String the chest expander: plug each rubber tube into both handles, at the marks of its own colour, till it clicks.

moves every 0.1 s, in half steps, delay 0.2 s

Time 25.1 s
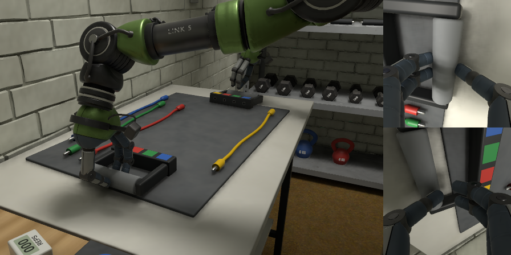C521 R540570542463590477449459424012t500487643i512515645m488517645e602493474 L460577391510598519452522415025t500518642i512475646m488476646e542493374

R494532492t500500502i500498501m500497501
R498518496t500503501i500496501m500496501
Rt500503501i500496500m500496500
R501496497t500502501i500495500m500495500 L499498498500500500500t500468482i500533485m500533485
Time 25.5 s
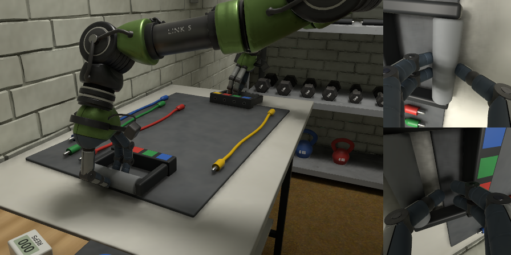C521 R537576538465590474455459421007t500490645i512512646m488515646e601493474 L460577391510598519452522415025t500518642i512475646m488476646e542493374

Rt500502501i500495500m500494500
R500494500i500495500m500495500
Rm500495500 L502500499
Rt500513493i500490495m500490495 L504500498
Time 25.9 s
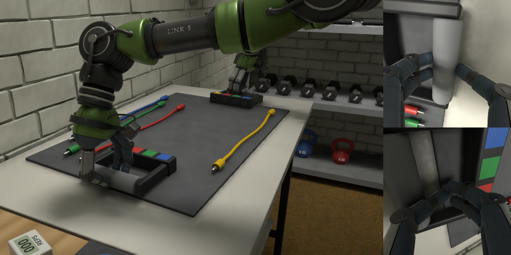C521 R537576538465590474455460421000t500494645i512507647m488509647e601493474 L459577391511598519452522415025t500518642i512476646m488476646e542493374

R502496499t500514493i500490495m500490495
R502488499t500498498i500505499m500505499
R502480499500502500500t500475502i500524502m500524502
R503470501500504500500t500467502i500532501m500530501
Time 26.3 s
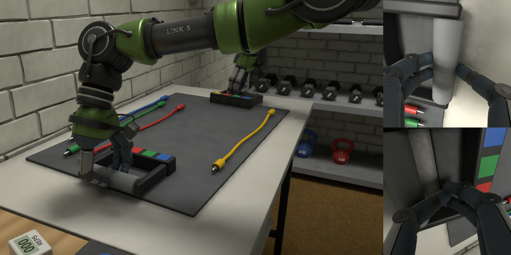C521 R537576538465590474455459421000t500498644i512504646m488504645e601493474 L459577391510598519452522415025t500518642i512476646m488476646e542493374

R503466501500506500500t500469502i500528501m500527501
R504462503500506500500t500482500
R505462504500506500500t500490500
R506460506500506500500m500503500
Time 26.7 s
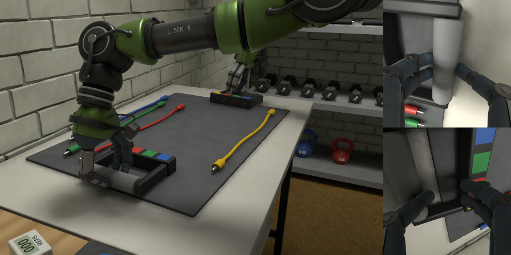C521 R537572538464590475453459422042t500471646i512530647m488529647e602493473 L459577391510598519452522415025t500518642i512476646m488476646e542493374

R506460508500506500500t500499500
R507462510500506500500
R511464512500506500500
R513466516500506500500
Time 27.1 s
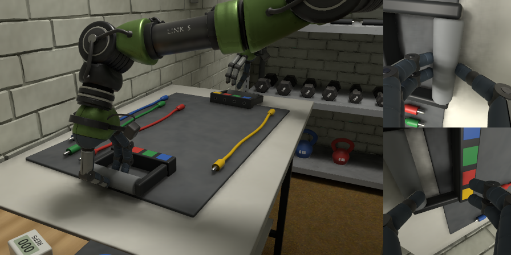C521 R538566539463590476450460423058t500461646i512537647m488536647e603493472 L460577391510598519452522415025t500518642i512476646m488476646e542493374

R513468520500506500500
R515474524500506500500
R516478526500506500500
R517486523
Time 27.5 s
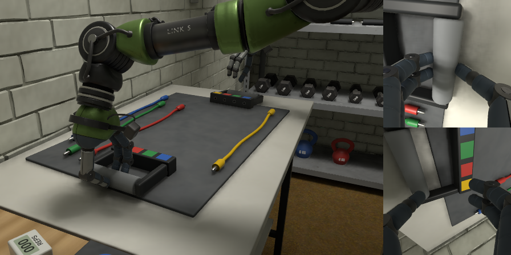C521 R539560541463590478448460425058t500462646i512537647m488536647e603493472 L459577391510598519452522415025t500518642i512476646m488476646e542493374

R514490518500504500500
hold
hold
hold
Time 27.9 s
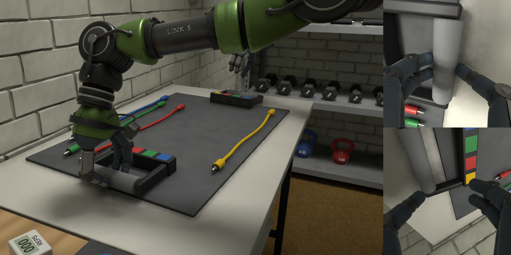C521 R542558545462590479446460426058t500462646i512537647m488536647e603493474 L459577391510598519452522415025t500518642i512476646m488476646e542493374

hold
R511522517t500505500i500495500m500495500
R519546531
R517580527t500505500i500495500m500495500
R507596512t500506500i500494500m500495500
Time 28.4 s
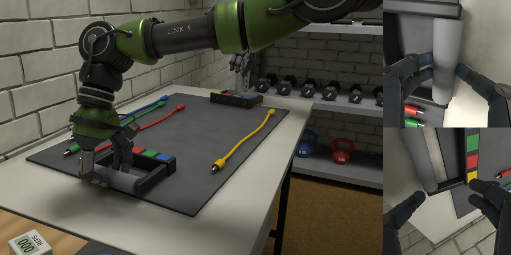C521 R543559547462590479445460427054t500464646i512535647m488535647e602493475 L460577391510598519452522415025t500518642i512476646m488476646e542493374

R498588496t500506500i500494500m500495500
R495564491501502502500t500506500i500494500m500495500
R497536490t500506500i500494500m500495500
R499518494t500506500i500494500m500495500
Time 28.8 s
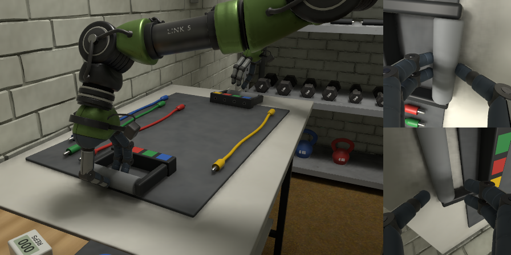C521 R544572550462590478445459427043t500469646i512530647m488530647e600493478 L460577391510598519452522415025t500518642i512476646m488476646e542493374

R501508497t500506500i500494500m500495500
R501504497t500506500i500494500m500495500
R502502499t500506500i500494500m500495500
Rt500501500i500497500m500495500
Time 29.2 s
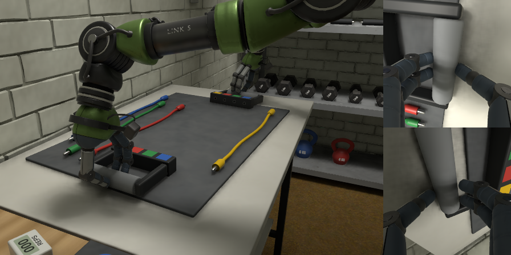C521 R543576549461590479445459427030t500476646i512523647m488524647e600492479 L460577391510598519452522415025t500518642i512476646m488476646e542493374

Ri500499499m500495500
Rt500508497i500493497m500495498
R502502499i500493498m500496498
R502500499
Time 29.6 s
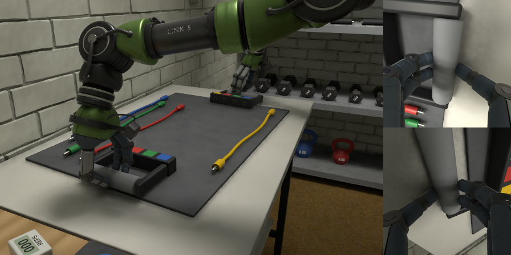C521 R543577549461590479445459427025t500478646i512521647m488520647e600492479 L460577391510598519452522415025t500518642i512476646m488476646e542493374

R501490497
R499478494500498500500
R492458484500494500500i500493498
R485446467500488500500t500503500
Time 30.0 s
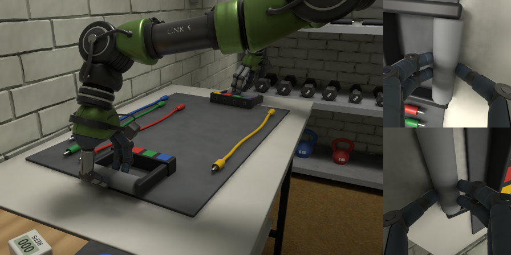C521 R543577549461590479445459427022t500481645i512521647m488519646e600492479 L460577391510598519452522415025t500518642i512476646m488476646e542493374

R476464450500484500500t500502500m500499500
R470494439500482500500t500502500i500498500m500498500
R474526446500484500500t500503499i500498500m500497500
R483540464500486500500t500501501i500498501m500498501
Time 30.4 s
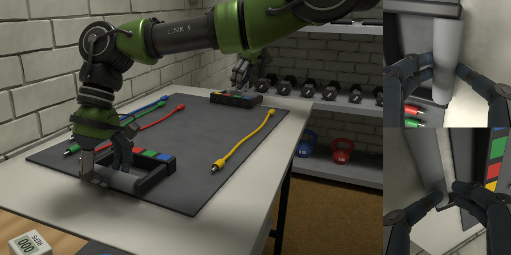C521 R541570545462590477449459424012t500486644i512514645m488517645e601493475 L460577391510598519452522415025t500518642i512476646m488476646e542493374

R492540481t500501501i500498501m500498501
R498526492t500501502i500498501m500498501
R499512498t500502501i500496501m500496501
Rt500502501i500496500m500496500
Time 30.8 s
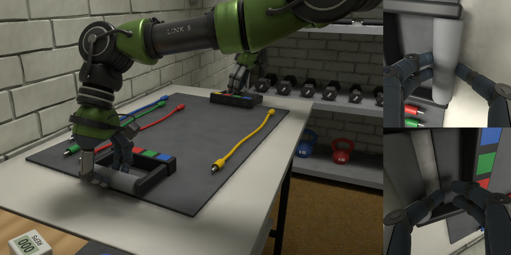C521 R538575538465590474455460421008t500488644i512512646m488514646e602493474 L460577391510598519452522415025t500518642i512476646m488476646e542493374

Rt500503501i500495500m500495500
R502500499t500503501i500495500m500495500 L502498499
Ri500496500m500495500
Ri500497500m500495500
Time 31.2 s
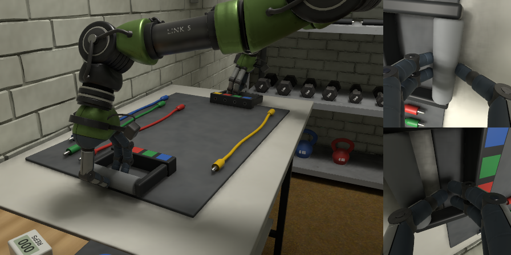C521 R537576537465590474455460420000t500493645i512508647m488510647e601493474 L460577391510598519452522415025t500518642i512476646m488476646e542493374

Rt500516491i500487494m500488494
Rt500526483i500479488m500480489
Rt500528480i500477486m500478487
Rt500528479i500475485m500477486
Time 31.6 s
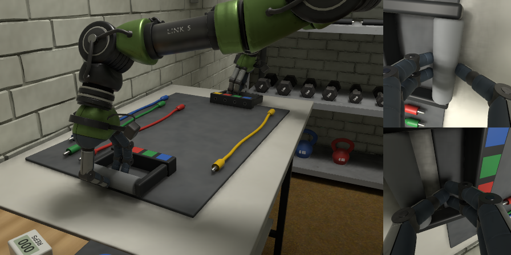C521 R537576537465590474455459420000t500497644i512503646m488504646e601493474 L460576391510598519452522415025t500518642i512476646m488476646e542493374

R500494500t500519485i500483489m500484490
R500486500t500494499i500507500m500507500
R502476499500502500500t500468505i500526504m500531504
R503468501500504500500t500462505i500534504m500538504
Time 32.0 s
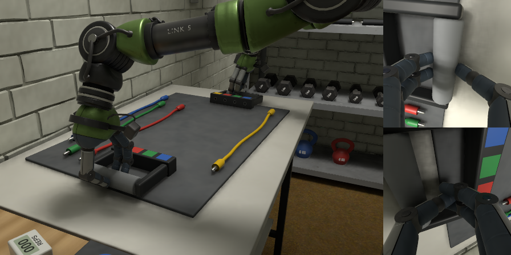C521 R537576537465590474455459420000t500503640i512498643m488500643e601493474 L460576391510598519452522415025t500518642i512476646m488476646e542493374

R504462503500506500500t500463506i500531505
R504458503500506500500t500479501i500523501m500518500
R505458504500506500500t500489500i500512500m500506500
R506460506500506500500t500495500
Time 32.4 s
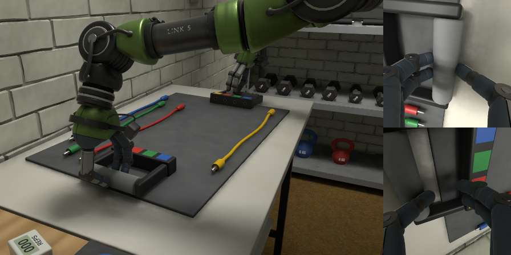C521 R537572538464590475454460421041t500471645i512526647m488532647e602493473 L460576391510598519452522415025t500518642i512476646m488476646e542493374

R507460510t500499500
R508462511500504500500
R509462513500504500500i500499499m500499499
R511464517500506500500
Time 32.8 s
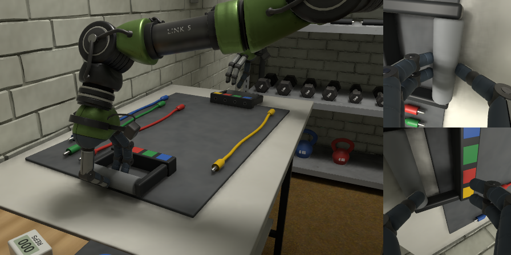C521 R538565539464590476451460423060t500461645i512538647m488538647e603493472 L460576391510598519452522415025t500518642i512476646m488476646e542493374

R513468520500506500500
R516472526500506500500
R514478527
R512486523500504500500
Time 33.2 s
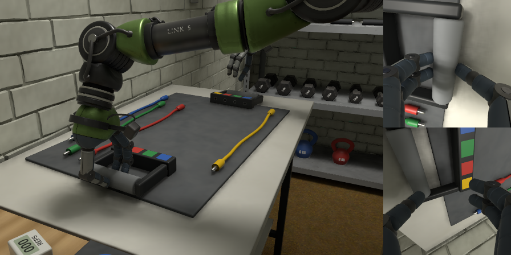C521 R539560542463590477449460424059t500461645i512537646m488537646e603493472 L460576391510598519452522415025t500518642i512476646m488476646e542493374

R510492515
R506496508
hold
hold
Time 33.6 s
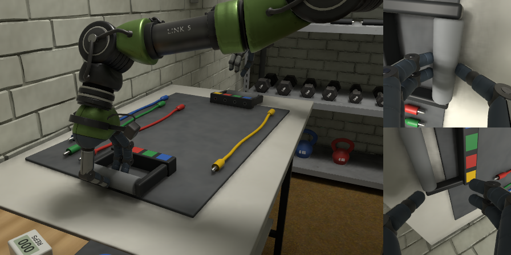C521 R541557545462590478447460425059t500461645i512537646m488537646e602493474 L460576391510598519452522415025t500518642i512476646m488476646e542493374

hold
hold
hold
hold
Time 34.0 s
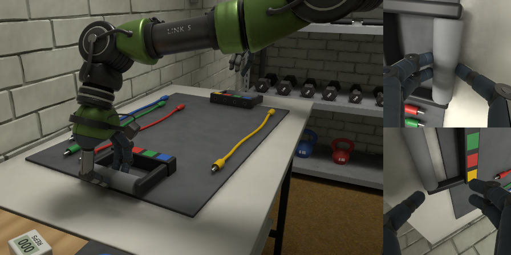C521 R542557546462590478447460425059t500461645i512537646m488537646e602493474 L460576391510598519452522415025t500518642i512476646m488476646e542493374

R503500501
hold
hold
R502498499
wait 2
R512522514t500505500i500495500m500495500
R519548526
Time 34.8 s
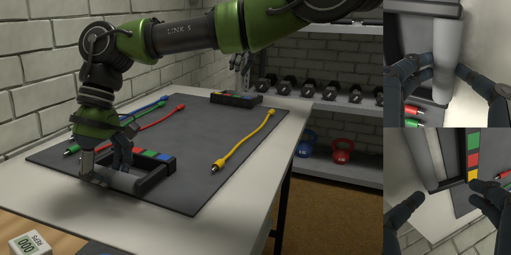C521 R542557546462590478447460425059t500461645i512537646m488537646e602493474 L460576391510598519452522415025t500518642i512476646m488476646e542493374

R517582523
R508598507498502501500t500505500i500495500m500495500
R498588492t500505500i500495500m500495500
R496564488m500495500
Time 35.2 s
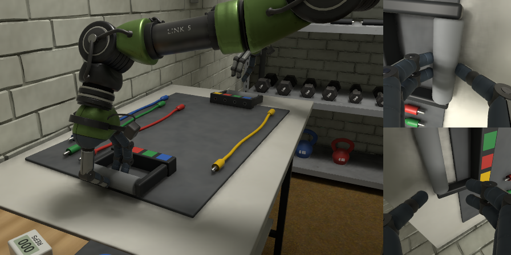C521 R544565549462590478447459425050t500466645i512532646m488533646e601493476 L460576391510598519452522415025t500518642i512476646m488476646e542493374

R497534490t500504500i500495500m500495500
Rt500504500i500496500m500495500
R501506497t500504500i500496500m500495500
Rt500504500i500496500m500495500
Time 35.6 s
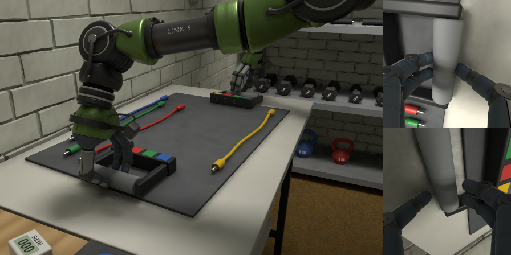C521 R543576548462590477447459426039t500471645i512527646m488527646e600492478 L459576391510598519452522415025t500518642i512476646m488476646e542493374

R502504499t500504500i500496500m500495500
R502504499t500504500i500496500m500495500
Rt500504500i500496500m500495500
Rt500504500i500496500m500495500
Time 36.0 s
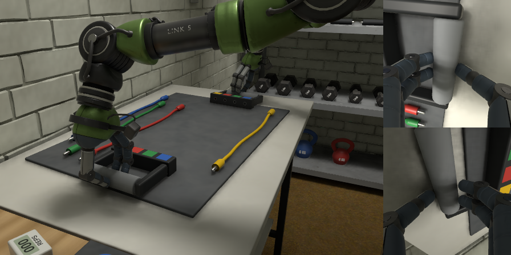C521 R543576548462590478446459426030t500475645i512523646m488521646e600492478 L460576391510598519452522415025t500518642i512476646m488476646e542493374

Rt500504500i500496500m500501500
Rt500505499i500496499m500496499
hold
Rt500505498i500495498m500493498
R502490499i500495499
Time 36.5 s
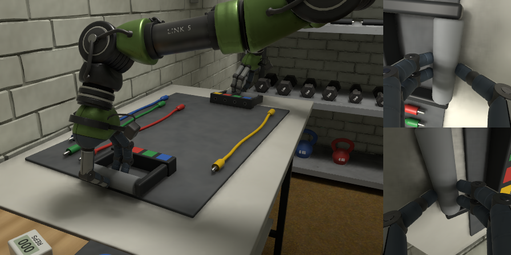C521 R543577548462590478447459426024t500479645i512520647m488520647e600492479 L460576391510598519452522415025t500518642i512476646m488476646e542493374

R500478496
R494456485500494500500m500496499
R486446469500490500500m500498500
R477464453501486502500t500503500i500498499m500498500
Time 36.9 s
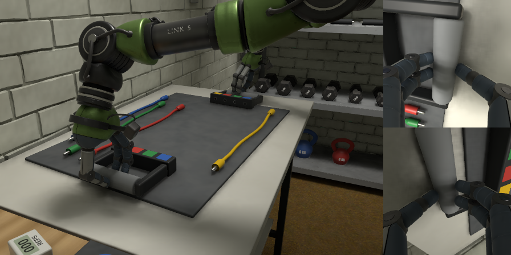C521 R543576548462590478446459426018t500481644i512518646m488515645e600492478 L460576391510598519452522415025t500518642i512476646m488476646e542493374

R472496442501484502500t500503500i500498500
R476528450500486500500t500501502i500497501m500498501
R484542465500490500500t500501502
R493540483500494500500t500502502i500497501m500498502
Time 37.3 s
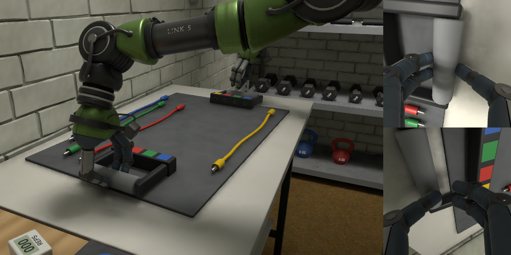C521 R540570542463590476451459423012t500485644i512515645m488513645e602493474 L460576391510598519452522415025t500518642i512476646m488476646e542493374

R499526494t500504500i500495500m500496500
Rt500505500i500495500m500495500
Rt500503501i500495500m500494500
Rt500502501i500495500m500495500
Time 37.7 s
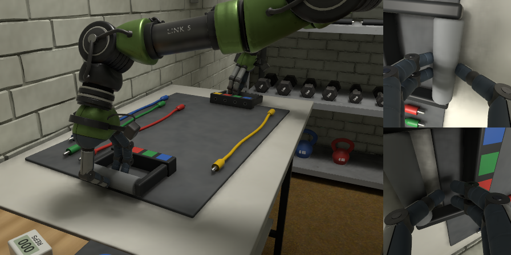C521 R537576538465590474455460420005t500489645i512512647m488511647e602493474 L460576391510598519452522415025t500518642i512476646m488476646e542493374

Rt500501500i500497499m500497499
R502500499500500500500t500515492i500486494m500487494
R502492499t500510494i500492495m500492495
R502478499t500491500i500510500m500510500
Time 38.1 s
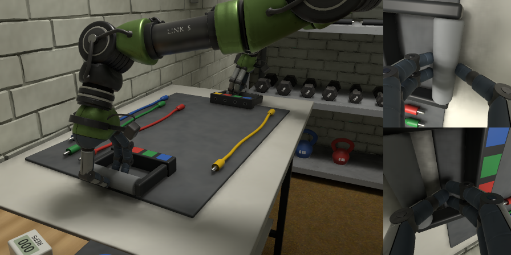C521 R538576537465590474455460420000t500494645i512506647m488505647e602493474 L460577391510598519452522415025t500518642i512476646m488476646e542493374

R503466501t500471503i500526502m500525502
R503460501501500497500t500468503i500527502m500527502
R504458503501498493500t500474502i500525501m500525501
R505458504502498490500t500487500 L502498499
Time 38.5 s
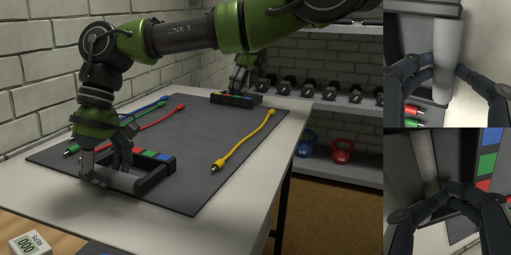C521 R538574537465590474455460420005t500489644i512511645m488511646e602493473 L459576391510598519452522415025t500518642i512476646m488476646e542493374

R506460508502498487500t500493500
R508464516502498487500t500498500
R514472522501498486500
R517482527501498486500
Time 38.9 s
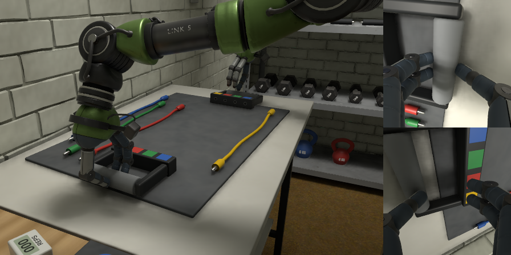C521 R538567538470592475454463419055t500463646i512536647m488535647e602493473 L460576391510598519452522415025t500518642i512476646m488476646e542493374

R520494530501498486500
R519508528501496486500
R518518525504496486500
R515528519504496486500
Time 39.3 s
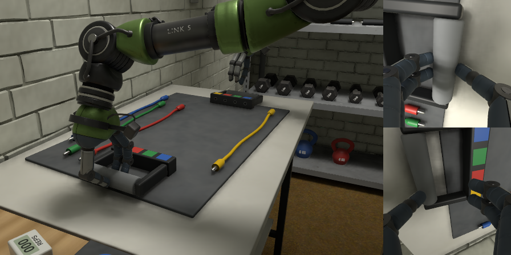C521 R541564542477594475452467419056t500463646i512536647m488536647e600493476 L460576391510598519452522415025t500518642i512476646m488476646e542493374

R511534512503498489500
R506538508
R504540503500500496500
R502540499
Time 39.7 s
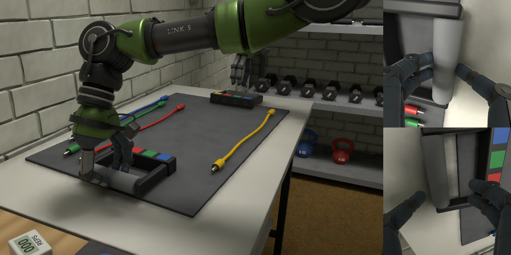C521 R543568546484596477452472417056t500463646i512536647m488536647e597492479 L460576391510598519452522415025t500518642i512476646m488476646e542493374

R501536497
R501530497
R501520497
hold
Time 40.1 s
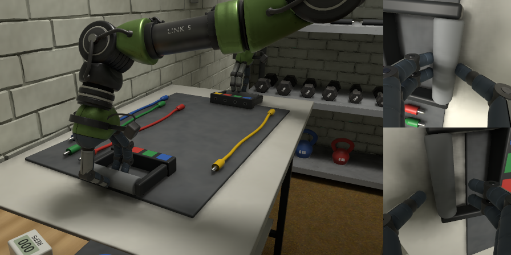C521 R543575546486596476451473417056t500463646i512536647m488536647e595492481 L460576391510598519452522415025t500518642i512476646m488476646e542493374

hold
R502500499
hold
hold
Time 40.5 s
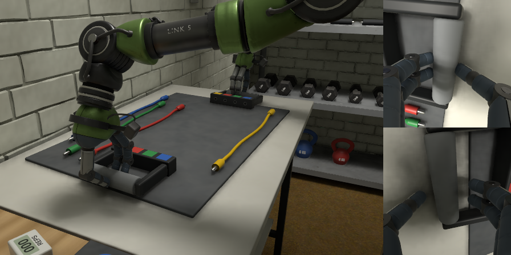C521 R543578546486596476451473417056t500463646i512536647m488536647e595491482 L460576391510598519452522415025t500518642i512476646m488476646e542493374

R502504499t500505500i500495500m500495500
R502508499
R502508499t500505500i500495500m500495500
Rt500505500i500495500m500495500
R502502499t500506500i500495500m500495500
Rt500506500i500495500m500495500
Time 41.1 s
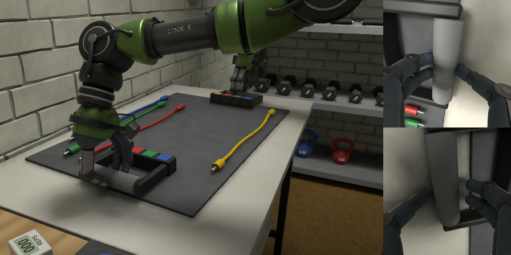C521 R543579546486596476451473417048t500467646i512532647m488532647e595491482 L460576391510598519452522415025t500518642i512476646m488476646e542493374

Rt500506500i500495500m500495500
Rt500506500i500495500m500495500
R502500499t500506500i500495500m500495500
Rt500506500i500495500m500495500
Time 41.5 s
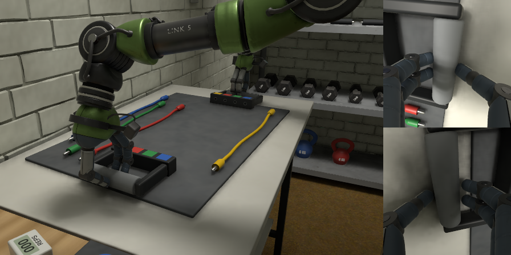C521 R543579546486596476451473417036t500473646i512527647m488526647e595491482 L460576391510598519452522415025t500518642i512476646m488476646e542493374

Rt500502499i500499499m500499499
R502498499t500517493i500487496m500487496
R501490497t500531484i500475490m500475490
R500480496502500499500t500540475i500467485m500466484
R494468485504498498500t500538477
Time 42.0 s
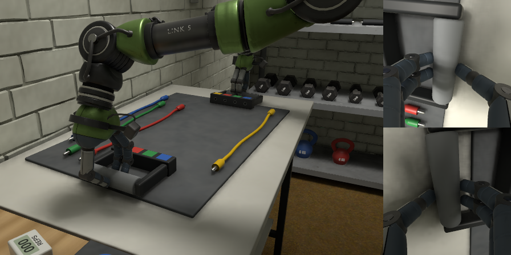C521 R543579546486596476451473417030t500477646i512524646m488524647e595491482 L460576391510598519452522415025t500518642i512476646m488476646e542493374

R489462474505498497500t500536478
R481472460507498496500t500535479i500466485
R478484455507498496500
R479506457505498497500
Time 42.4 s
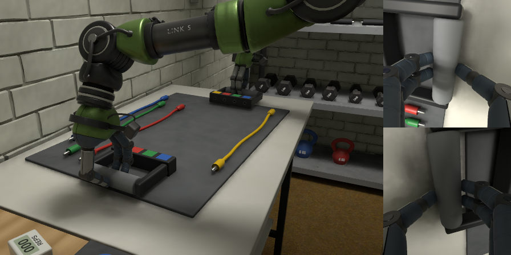C521 R543575544488597478451475416026t500480644i512524646m488524646e596492480 L460576391510598519452522415025t500518642i512476646m488476646e542493374

R485516467
R491522480
R497520490
R500512496
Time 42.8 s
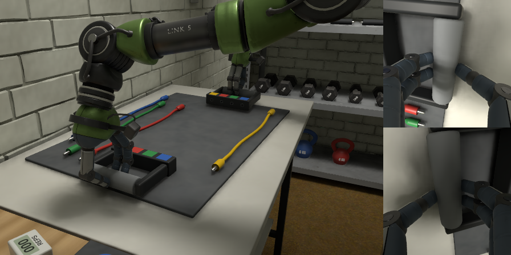C521 R539575538490598482452479415027t500480644i512524646m488524646e597492477 L460576391510598519452522415025t500518642i512476646m488476646e542493374

hold
hold
hold
hold
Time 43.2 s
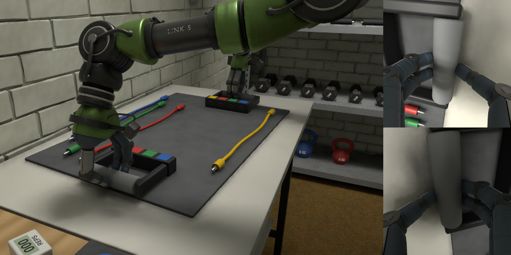C521 R539578537489598481452478415027t500480644i512524646m488524646e597492477 L460576391510598519452522415025t500518642i512476646m488476646e542493374

hold
Re501508497 Le500508500
L502496499
Re504522495 Le504520500
Re504526495 Le506526499
Re506532494 Le506532499
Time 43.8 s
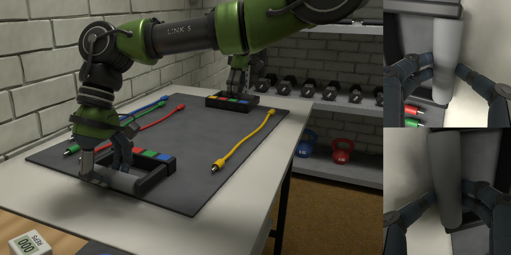C521 R538578537489598481452478415027t500480644i512524646m488524646e597493477 L460576391510598519452522415025t500518642i512476646m488476646e542494374

R502498499t500535480i500466484m500465484e506536494 Le506534499
Re506538494 Le506538499
Re508542494 Le506542499
Re508546494 Le506546499
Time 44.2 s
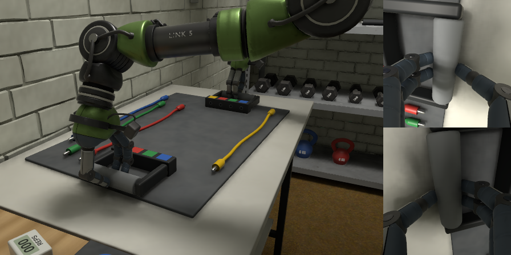C521 R538578537489598481452478415027t500480644i512524646m488524646e598499476 L460576391510598519452522415025t500518642i512476646m488476646e544500374

Re506548494 Le504548500
Re504552495 Le504552498
Re504554495 Le504554498
Re503556496 Le502556499
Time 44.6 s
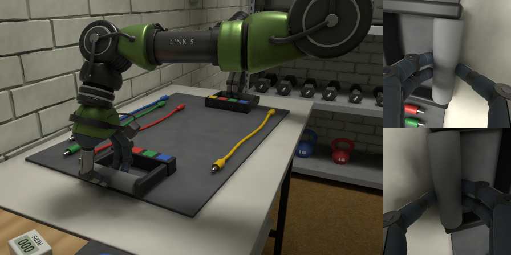C521 R539578537489598481452478415027t500480644i512524646m488524646e599507475 L459576391510598519452521415025t500518642i512476646m488476646e545507373

Re503556496 Le500556500
Re502556499 Le498556501
Re500556500 Le498556501
Re500556500 Le496556502
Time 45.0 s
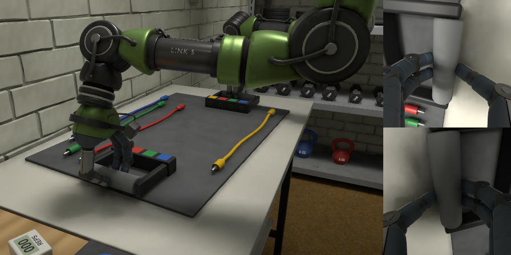C521 R538577537489598481452478415027t500480644i512524646m488524646e600514474 L460576391510598519452521415025t500518642i512476646m488476646e546514373

Re498556501 Le494556501
Re496556502 Le492556502
Re496556505 Le492556502
Re496556505 Le490556503
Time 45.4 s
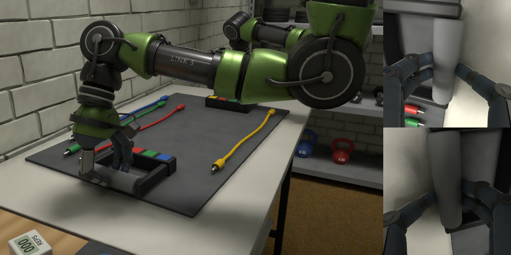C521 R538577537489598481452478415027t500480644i512524646m488524646e600523474 L460576391510598519452521415025t500518642i512476646m488476646e546523373

Rt500535481m500465483e494556506 Le488556504
Re492556506 Le486556503
Re490556507 Le486556503
R502500499e490556507 Le484556504
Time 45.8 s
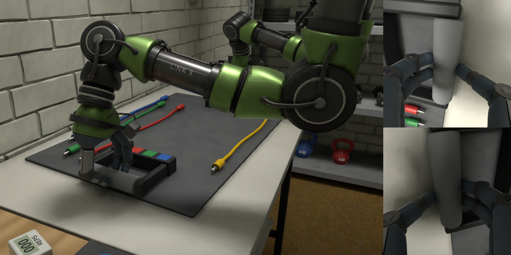C521 R538577537489598481452478415027t500480644i512524646m488524646e599532475 L460576391510598519452521415025t500518642i512476646m488476646e545532374

Re489554510 Le482556505
Re489552510 Le482552505
Re489544510 Le484544504
Re490538507 L502500499e484538504
